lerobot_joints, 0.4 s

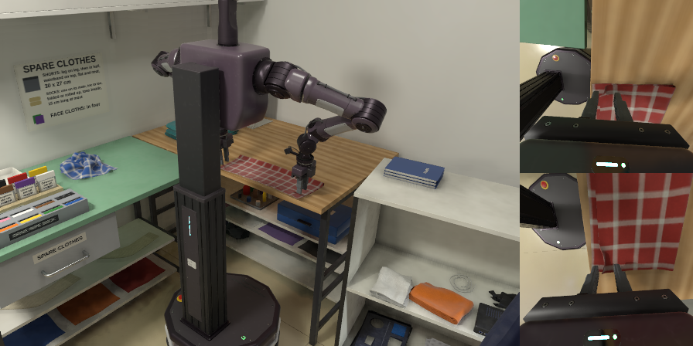R joints 50 68 -98 127 -50 -38 43, 261 -211 837, 7 8 -99, 100 1 7, 28. L joints 62 69 -112 127 -46 -35 43, 262 223 836, 7 -7 -99, 100 0 7, 28. Torso joints 821. Base. Camera -1088 -1038 1661, 71 55 -43, 62 -78 2
{"right_j1.pos": 49.6, "right_j2.pos": 68.4, "right_j3.pos": -98.0, "right_j4.pos": 126.9, "right_j5.pos": -50.2, "right_j6.pos": -37.8, "right_j7.pos": 43.1, "right_grip.pos": 25, "left_j1.pos": 61.7, "left_j2.pos": 69.2, "left_j3.pos": -111.6, "left_j4.pos": 126.9, "left_j5.pos": -46.0, "left_j6.pos": -35.4, "left_j7.pos": 43.4, "left_grip.pos": 25, "t1.pos": 820.7, "forward.pos": 0.0, "left.pos": 0.0, "turn_left.pos": 0.0}

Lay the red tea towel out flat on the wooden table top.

{"right_j1.pos": 51.1, "right_j2.pos": 65.3, "right_j3.pos": -100.7, "right_j4.pos": 122.8, "right_j5.pos": -50.1, "right_j6.pos": -35.8, "right_j7.pos": 43.6, "right_grip.pos": 23, "left_j1.pos": 61.9, "left_j2.pos": 66.5, "left_j3.pos": -113.5, "left_j4.pos": 123.2, "left_j5.pos": -44.9, "left_j6.pos": -33.5, "left_j7.pos": 43.4, "left_grip.pos": 25, "t1.pos": 821.8, "forward.pos": 0.1, "left.pos": 0.0, "turn_left.pos": 0.0}
